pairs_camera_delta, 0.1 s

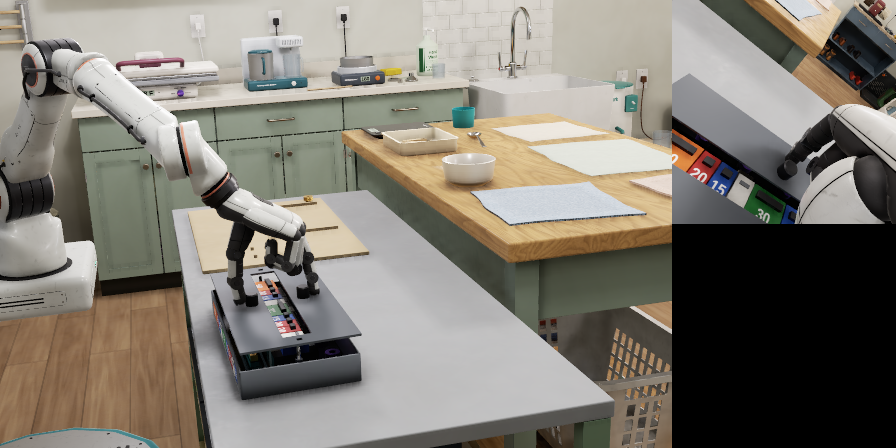R -105 112 1460, 5 96 27, 97 -11 23, 72, tips 21 6 177, 21 135 179, 9 64 89, -15 61 80, -32 60 72. Base. Camera 605, -5 -96 -27

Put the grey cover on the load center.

position x=-1 y=+5 z=+1 rotation rx=-0.5 ry=+0.1 rz=-0.1 grip=-15 thumb thumb_x=+0 thumb_y=+12 thumb_z=+0 index index_x=+0 index_y=-11 index_z=+2 middle middle_x=+0 middle_y=-1 middle_z=+0 ring ring_x=+0 ring_y=+0 ring_z=+0 little little_x=+1 little_y=+0 little_z=+0 | base forward=+0 left=+0 turn_left=+0.0
